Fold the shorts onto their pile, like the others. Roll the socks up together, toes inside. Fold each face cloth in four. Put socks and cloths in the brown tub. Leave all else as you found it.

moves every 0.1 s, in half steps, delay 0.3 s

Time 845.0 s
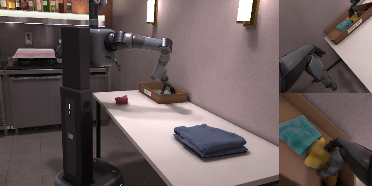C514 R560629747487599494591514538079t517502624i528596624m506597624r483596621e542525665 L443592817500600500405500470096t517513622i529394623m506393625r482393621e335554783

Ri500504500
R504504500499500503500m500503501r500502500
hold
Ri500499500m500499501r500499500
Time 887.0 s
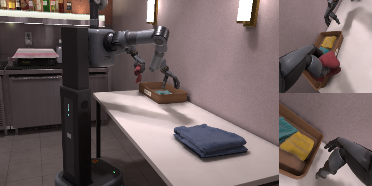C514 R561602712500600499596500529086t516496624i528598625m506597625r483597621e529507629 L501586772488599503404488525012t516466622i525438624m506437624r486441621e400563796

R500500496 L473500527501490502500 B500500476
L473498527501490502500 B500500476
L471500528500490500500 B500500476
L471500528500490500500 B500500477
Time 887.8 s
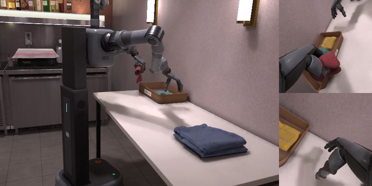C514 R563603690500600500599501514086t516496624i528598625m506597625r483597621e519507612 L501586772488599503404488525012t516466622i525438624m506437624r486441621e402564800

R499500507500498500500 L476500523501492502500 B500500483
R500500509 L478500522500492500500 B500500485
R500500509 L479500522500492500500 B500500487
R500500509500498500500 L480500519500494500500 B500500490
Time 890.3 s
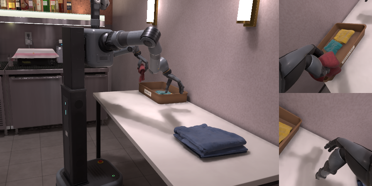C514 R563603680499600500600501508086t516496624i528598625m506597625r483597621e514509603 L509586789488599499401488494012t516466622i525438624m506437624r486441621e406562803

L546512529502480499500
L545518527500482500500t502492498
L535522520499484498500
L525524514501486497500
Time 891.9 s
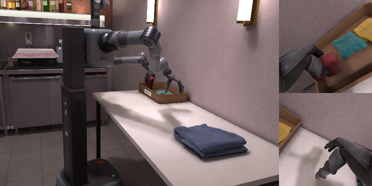C514 R563603680499600500600501508086t516496624i528598625m506597625r483597621e514509603 L527610801488599495408487462012t516466623i525439624m506437624r486441621e420567795

L518522509
L520522508
L519520506
L517518507
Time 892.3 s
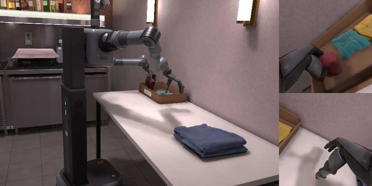C514 R563603680499600500600501508086t516496624i528598625m506597625r483597621e514509603 L530616802488599495408487463012t516466623i525439624m506437624r486441621e422568794

L516518505
L514520506501500497500
L514518506
L515516508
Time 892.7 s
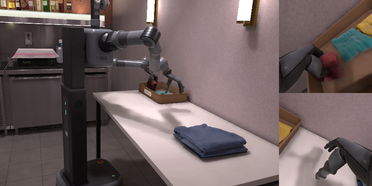C514 R563603680499600500600501508086t516496624i528598625m506597625r483597621e514509603 L534620804488599495408487463012t516466623i525439624m506437624r486441621e427568792

L517516507
L516518505
L516514505501500497500
L514512506
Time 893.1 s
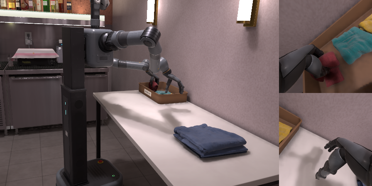C514 R563603680499600500600501508086t516496624i528598625m506597625r483597621e514509603 L537625805489599496408489463012t516466623i525439624m506437624r486441621e430567790

L508508503
hold
hold
hold
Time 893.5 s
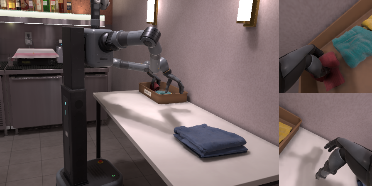C514 R563603680499600500600501508086t516496624i528598625m506597625r483597621e514509603 L541628807490599496408489463012t516466623i525439624m506437624r486441621e434567788

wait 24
L498504501503498496500
L496506500504498491500t502493498i500505499
L495508498505500488500t502494499
L495506498505500488500t501495499i500504500m500502500
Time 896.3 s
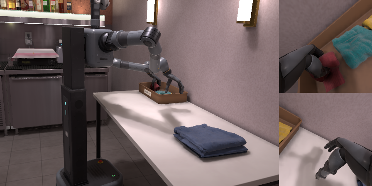C514 R563603680499600500600501508086t516496624i528598625m506597625r483597621e514509603 L541628807490599496408490463012t516466623i525439624m506437624r486441621e434567788

L495504498504500491500t501497500i500502500m500501500r500499500
L495500498502500495500t501502500i500499500m500498500r500495500
L495500498t501506501i501494500m500495500r499491499
L495502498t501504500i500497500m500498500r499495499
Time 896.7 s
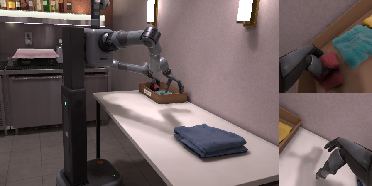C514 R563603680499600500600501508086t516496624i528598625m506597625r483597621e514509603 L541630807498600500408498462013t516467623i525438624m506437624r486441621e430570788

L495500498t500508500i501493500m500494500r499492500
L495500498t500504500i500497500m500498500r500497500
L494500496t500508500i501492500m500494500r499494500
L492500497502500499500t500502500i500498500m500499500r500498500
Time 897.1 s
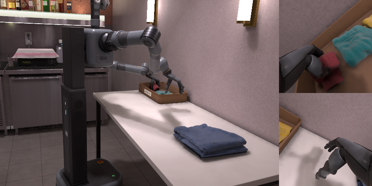C514 R563603680499600500600501508086t516496624i528598625m506597625r483597621e514509603 L540630806500600500408500462021t517471624i525435625m506434624r486435621e428571788

L493500499t500505500i500496500m500495500r499494500
L495500498t500501500i500499500m500498500r500497500
L494500496t500505500i500496500m500494500r499494500
L494500496t500501500i500499500m500498500r500498500
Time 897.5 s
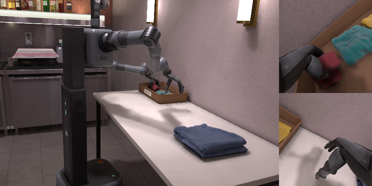C514 R563603680499600500600501508086t516496624i528598625m506597625r483597621e514509603 L539630806501600501408501462034t517479624i526427625m506429625r485429621e426572788

L495500498t500505500i500495500m500495500r500495500
L495500498499500498500t500502500i500498500m500499500r500499500
Lt500506500i501494500m500494500r500495500
L497500499t500502500i500499500m500498500r500499500
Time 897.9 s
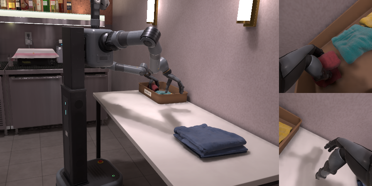C514 R563603680499600500600501508086t516496624i528598625m506597625r483597621e514509603 L537630805501600501408501462041t517482624i526425625m506424625r485424621e425572788

Lt500506500i501494500m500494500r499494500
L497500499
hold
hold
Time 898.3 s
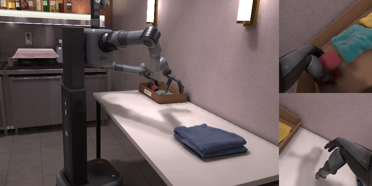C514 R563603680499600500600501508086t516496624i528598625m506597625r483597621e514509603 L537630805502600501408502462050t517486624i527420625m506420625r484420621e423573788

hold
Lt500502500i500498500m500498500r500498500
Lt500503500m500497500r500497500
Lt500502500m500498500r500498500
Lt500504500i500496500m500496500r500496500
Lt500503500i500497500m500498500
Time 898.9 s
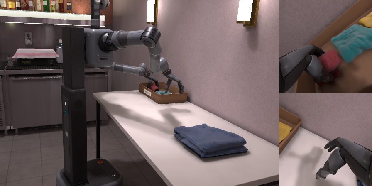C514 R563603680499600500600501508086t516496624i528598625m506597625r483597621e514509603 L536630805502600501408502462058t517490624i527416625m506416625r484416621e423573788

Lt500506500i500495500m500495500r500495500
Lt500503500i500498500m500497500r500498500
Lt500506500i500495500m500494500r500495500
L500500500501500502500t500503500i500497500m500497500r500497500
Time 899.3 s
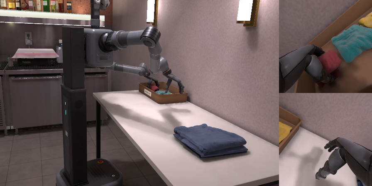C514 R563603680499600500600501508086t516496624i528598625m506597625r483597621e514509603 L536630805502600501408502462066t517495624i527411625m506412625r484411621e423573788

Lt500506500i501494500m500494500r499494500
Lt500503500i500497500m500497500r500497500
L499498498498500501500t500505500i501495500m500494500r499494500
Lm500497500r500497500
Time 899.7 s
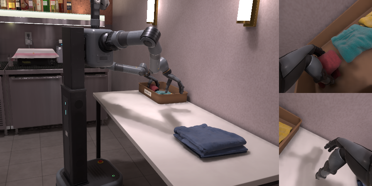C514 R563603680499600500600501508086t516496624i528598625m506597625r483597621e514509603 L536630805501600501408501462077t516500624i528407625m506407625r483407621e423573788

Lt501505500i500495500m500495500r500495500
hold
Lt501505499i500496499m500495500r500495500
Lt500502500i500499500m500497500r500497500
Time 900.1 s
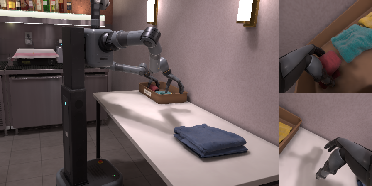C514 R563603680499600500600501508086t516496624i528598625m506597625r483597621e514509603 L536630805500600500408501462088t516506624i528401625m506401625r483401621e424573788

Lt500504499i500496499m500495500r500495500
hold
Lt500503499
Lr500499500
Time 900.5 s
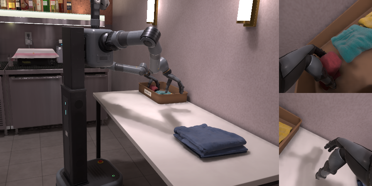C514 R563603680499600500600501508086t516496624i528598625m506597625r483597621e514509603 L536630805500600500408501462096t517510623i529398625m506396625r482397621e424573789

hold
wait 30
L500490500e500492509
L500478500
L499470503
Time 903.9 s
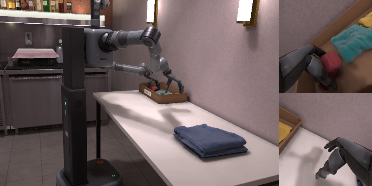C514 R563603680499600500600501508086t516496624i528598625m506597625r483597621e514509603 L536630805500600500408501462096t517513622i529396624m506393625r482393621e424573789

L498470501
L500466500
L500464500499500503500
L500462500499502503500
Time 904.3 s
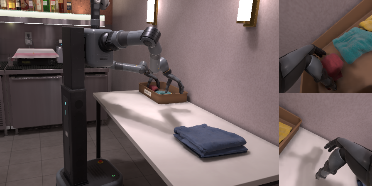C514 R563603680499600500600501508086t516496624i528598625m506597625r483597621e514509603 L536625805501600500408501462096t517513622i529396624m506393625r482393621e423571790

L498460501
L495456503500502500500
L491452504500504500500
L487446506500504500500
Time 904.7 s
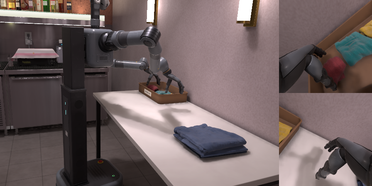C514 R563603680499600500600501508086t516496624i528598625m506597625r483597621e514509603 L536617805499600500407500463096t517513622i529396624m506393625r482393621e423569792

L484444508500504500500
L482442509500504500500
L482444509500504500500
L487464506
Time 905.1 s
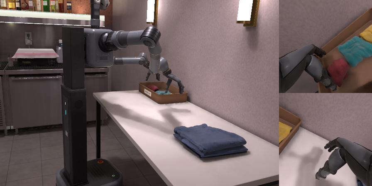C514 R563603680499600500600501508086t516496624i528598625m506597625r483597621e514509603 L534606806500600500406500465096t517513622i529396624m506393625r482393621e421567796

hold
hold
hold
hold
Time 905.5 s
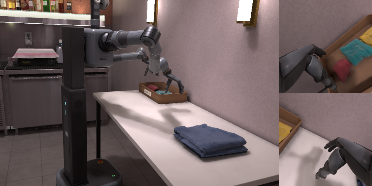C514 R563602680499600500600501508086t516496624i528598625m506597625r483597621e514509603 L531597807500600500406500467096t517513622i529396624m506393625r482393621e418564799

hold
hold
hold
hold
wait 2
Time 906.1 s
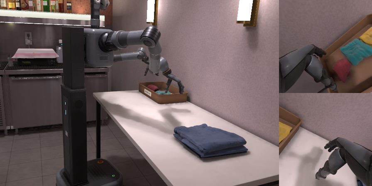C514 R563603680499600500600501508086t516496624i528598625m506597625r483597621e514509603 L531597807500600500406500467096t517513622i529396624m506393625r482393621e418564799

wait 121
R491490500500496500500t500498500i500501500m500502500r500502500 L475492495500498500500
R482480500500492500500t500497500i500503500m500504500r500504500 L451484487500496500500e454502512
R477474498500490500500 L439480486500494500500e446502514
R475474499500490500500t501497499i500502499m500503499r500503500 L437482487500494500500e448502508
R478476500500490500500i500501500 L440484488498494501500
R479476499500490500500t500497499i500502499m500503499r500503500 L445484488498494501500
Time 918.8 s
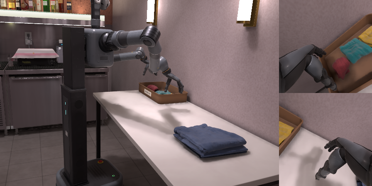C514 R562601680499600500599501511089t516494624i528600625m506599625r483599621e512508602 L526596806500600500406500465096t517513622i529396624m506393625r482393621e413564800

R479478499500490500500m500502500 L444484486500494500500
R478476500502490499500t500499500r500501500 L442482487500494500500
R477476498502490499500t500498500i500504499m500502501r500502500 L439482486499494503500
R479478497500492500500t500499500i500504499m500501500r500500499 L444482486499494503500
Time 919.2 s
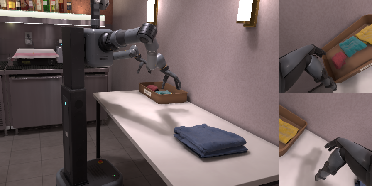C514 R557595680500600500598500518095t517491623i529603625m506602624r482602622e508504599 L513592803500600500408500461096t517513622i529396624m506393625r482393621e402565801

R487484500500494500500t500497499i501507498m500503500r500503500 L459488489
R491488500500496500500 L474494493500498500500
R493492499500496500500 L480494496500498500500
R493492499 L480494496
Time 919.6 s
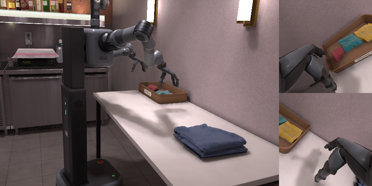C514 R552590680500600500597500525096t517489623i529602625m506605625r482605621e503501596 L500588800500600500410500457096t517513622i529396624m506393625r482393621e391564801

R494494501500496500500 L480494496500498500500
R494494501 L482494496
Re496500500
R498500501
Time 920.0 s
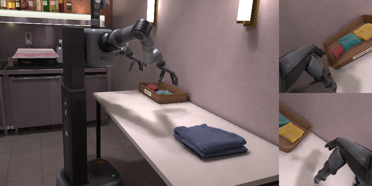C514 R550588680500600500596500528096t517487622i529605624m506607625r482607621e501500595 L495587799500600500410500456096t517513622i529396624m506393625r482393621e386564801

hold
hold
hold
hold
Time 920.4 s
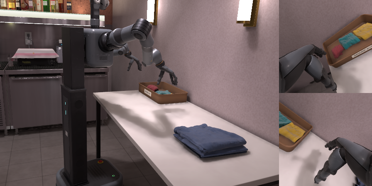C514 R549588680501600500596499529096t517487622i529605624m506607625r482607621e501500594 L492586798500600500411500455096t517513622i529396624m506393625r482393621e384564800

hold
L500500500
hold
hold
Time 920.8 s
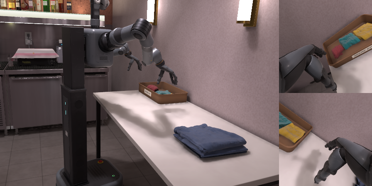C514 R549587680501600500596499529096t517487622i529605624m506607625r482607621e500499594 L492586798500600500411500455096t517513622i529396624m506393625r482393621e384564800

hold
hold
hold
hold
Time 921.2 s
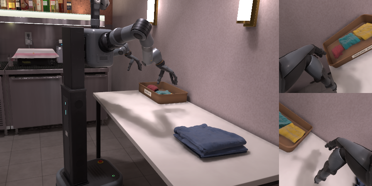C514 R549587680500600500596500529096t517487622i529605624m506607625r482607621e500499594 L492586798500600500411500455096t517513622i529396624m506393625r482393621e384564800

hold
hold
hold
hold
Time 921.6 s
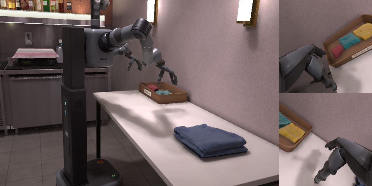C514 R549587680500600500596500529096t517487622i529605624m506607625r482607621e500499594 L492586798500600500411500455096t517513622i529396624m506393625r482393621e384564800

done
